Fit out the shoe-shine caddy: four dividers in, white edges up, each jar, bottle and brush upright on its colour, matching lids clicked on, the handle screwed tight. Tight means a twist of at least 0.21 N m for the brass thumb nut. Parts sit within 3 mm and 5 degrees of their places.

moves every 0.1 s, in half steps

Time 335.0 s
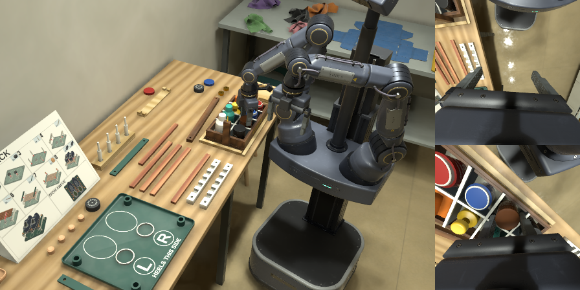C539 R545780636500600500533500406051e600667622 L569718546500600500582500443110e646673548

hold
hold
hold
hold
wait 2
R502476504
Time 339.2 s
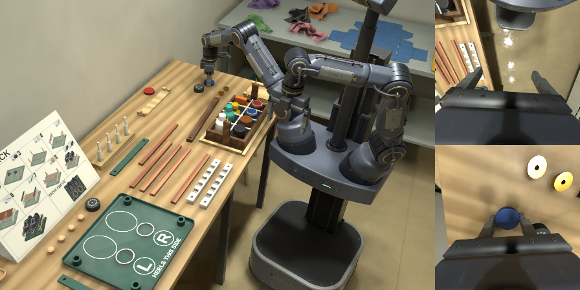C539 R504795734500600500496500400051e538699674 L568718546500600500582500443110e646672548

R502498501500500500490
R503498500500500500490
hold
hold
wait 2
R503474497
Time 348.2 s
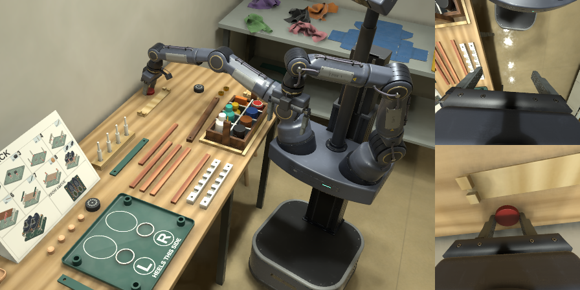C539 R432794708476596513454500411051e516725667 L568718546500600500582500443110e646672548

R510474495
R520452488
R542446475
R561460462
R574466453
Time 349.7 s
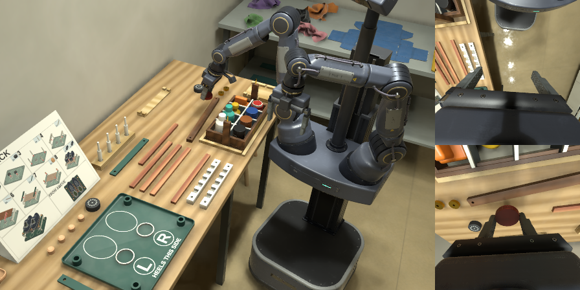C539 R505773672475596513455500411051e571668640 L568718546500600500582500443110e646673548

R635478481
R634478488e604494431
R636480495
R635482499
R636488500
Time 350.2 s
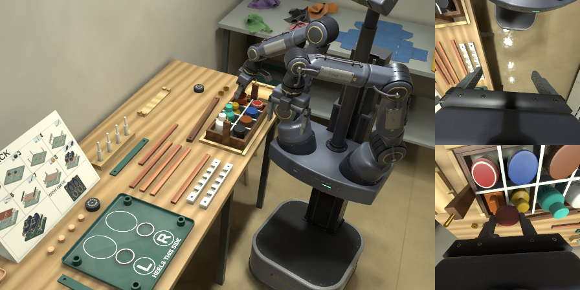C539 R537768670474596512455499411051e602668621 L568718546500600500582500443110e645673548

R628498501500498497500
R594516501
R551530502
R523524504
R509510502
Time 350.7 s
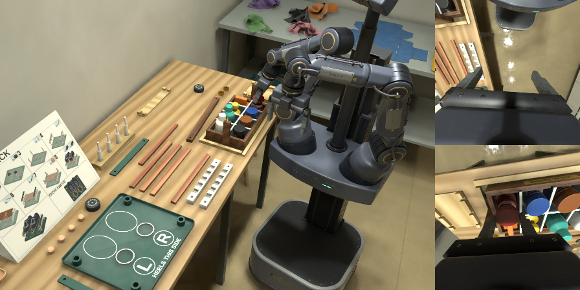C539 R558773669475596512456500410051e614672613 L569718546500600500582500443110e645673548

hold
R502500501
hold
hold
hold
R500510500
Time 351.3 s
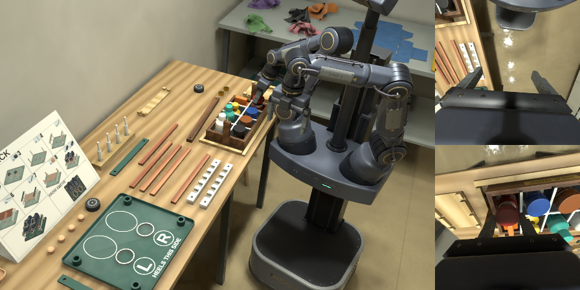C539 R558773669475596512456500410051e614672613 L569718546500600500582500443110e646672548

R500520500
R500522500
R502518501
R502516501
R502514501
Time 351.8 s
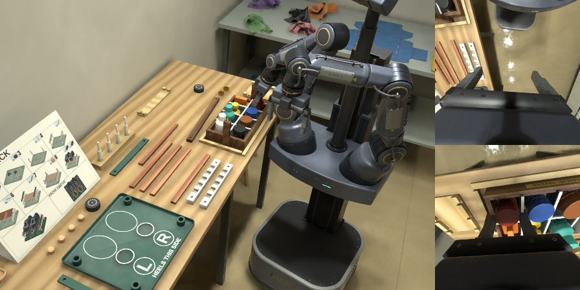C539 R558778669475596512456500410051e610670618 L569718546500600500582500443110e646672548

R502508501
R502504501500500500511
R500502500
R500498500
hold
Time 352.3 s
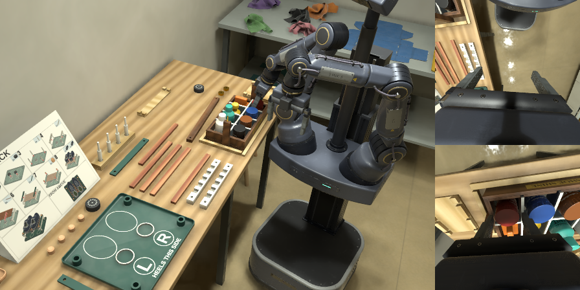C539 R558779669475596512456500410062e610670618 L569718546500600500582500443110e646673548

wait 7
R502500501
hold
hold
R500476500
R494450498e519514456
R470432485500502500500
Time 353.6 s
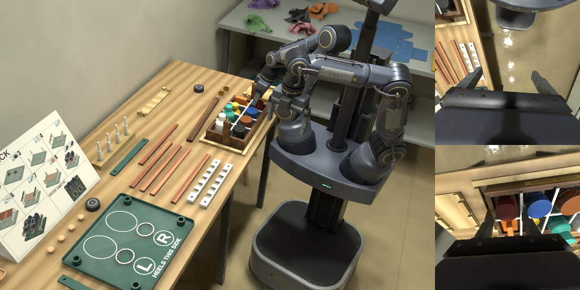C539 R557773669475596512456500410062e613671613 L569718546500600500582500443110e646673548

R444424473500510500486
R422442465498530496500
R407466458494552492500
R395490450489564491500
R389502448488566495500
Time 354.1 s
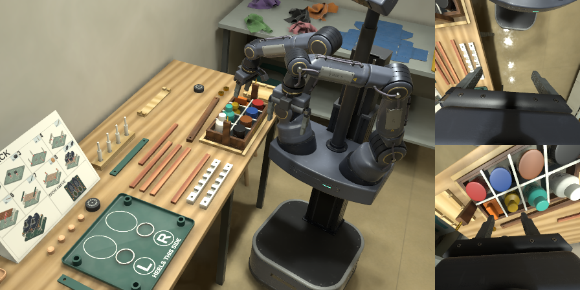C539 R536761659486598516428502430051e599670606 L569718546500600500582500443110e646673548

R389510448487568497500
R394514449487568497500
R401522453486566498500e412490582
R408530456487562500500e418494609
R417540461487558500500e420506634
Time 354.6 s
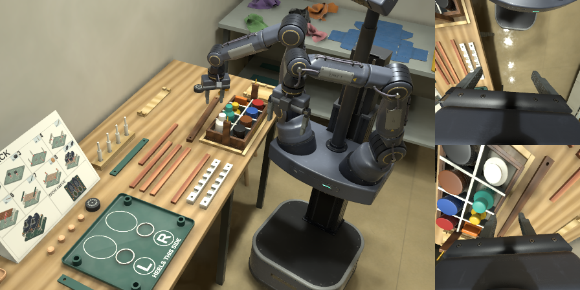C539 R508766646500599510401501484048e573667622 L568718546500600500582500443110e646672548

R431554467487556502500e425524662
R440564472488556505500e427544666
R460564479490548505500
R482556487493536505500
R497536495495522503500
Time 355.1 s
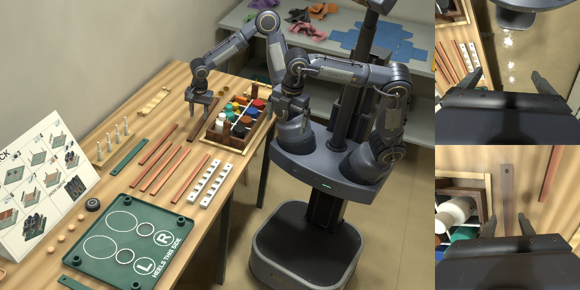C539 R495781640501600501404500529048e556677655 L568718546500600500582500443110e646672548

R500514500
hold
hold
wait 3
R504498501
hold
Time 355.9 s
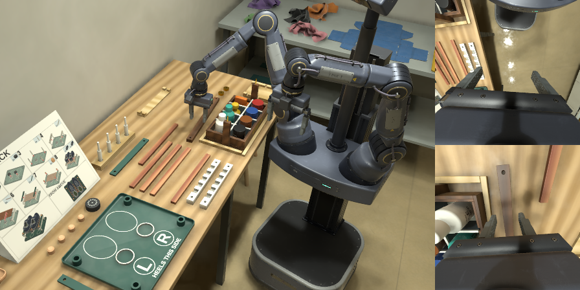C539 R495783640500600500405500533048e555677657 L568718546500600500582500443110e646672548

R503498500
hold
hold
R511506525
R520516548e508494491
R525526566e505494488
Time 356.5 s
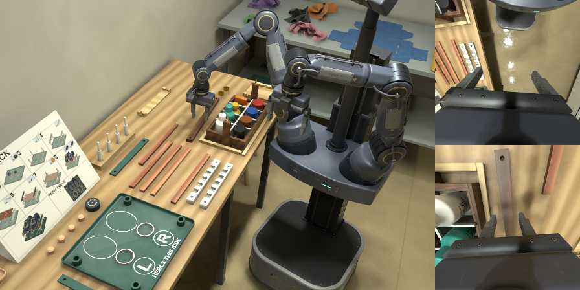C539 R497786647500600500405500532048e556677656 L568718546500600500582500443110e646673548

R529532571e500498494
R522532555e493504505
R514530533
R507520514
R505512507502500501460
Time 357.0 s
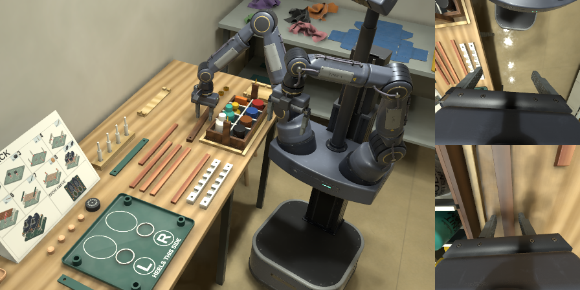C539 R501794657500600500405500532048e555678657 L568718546500600500582500443110e646672548

R502506501502500501460
R503504500500500500460
hold
R503498500500500500460
R503498500500500500470
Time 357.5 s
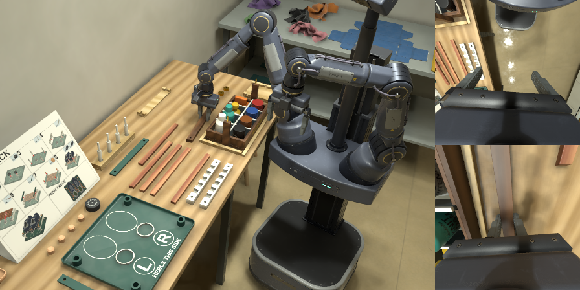C539 R501795657500600500405500532025e554678658 L568718546500600500582500443110e646672548

hold
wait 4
R504474501
R508446499
R521416497
R539398494501500498500
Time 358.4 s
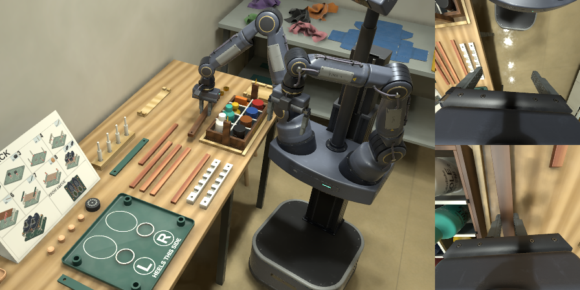C539 R503785657500600500405500532025e560673649 L568718546500600500582500443110e646672548

R561394486501504498500e581458386
R578406482500506500500e590472390
R592418481498506499500
R603426480498508499500
R602436479498508499500
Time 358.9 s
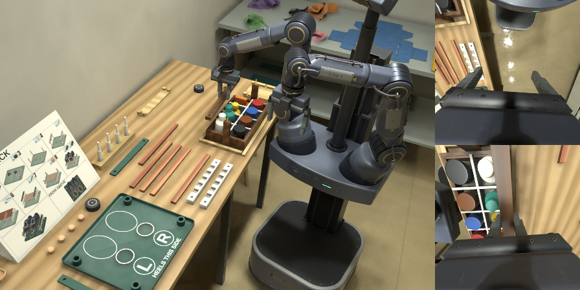C539 R523761652500600501407499537025e585666619 L568718546500600500582500443110e645672548

R599444479498506499500
R575470485500504497500
R549492492
R525502498
R510502501500502500500
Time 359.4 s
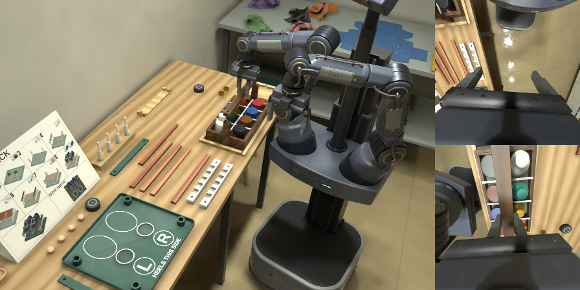C539 R540754648500600500408500540025e601670605 L569718546500600500582500443110e645672548

hold
R502500501
hold
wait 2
R503504500
R503510500e493500496
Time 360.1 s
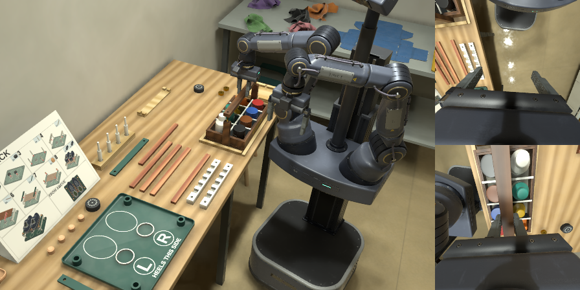C539 R540754648500600500409500541025e601670605 L569718546500600500582500443110e646672548

R503512500
R502510501
R502506501
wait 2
R503498500
R503500500
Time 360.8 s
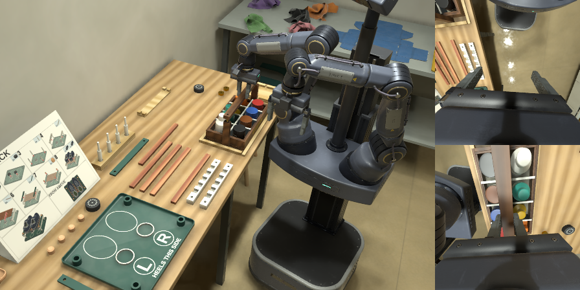C539 R540757648500600500409500541025e599670605 L568718546500600500582500443110e646672548

R502512501
R502524501
R503526500
R504518501
R503506503500500500500
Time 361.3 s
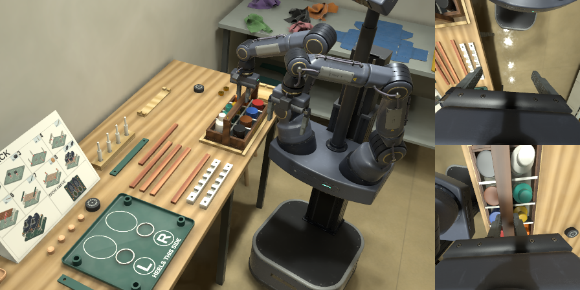C539 R540762648500600500409500541025e598669607 L568718546500600500582500443110e646672548

hold
hold
R502498501500500500500
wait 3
R502500501500500500519
hold
hold
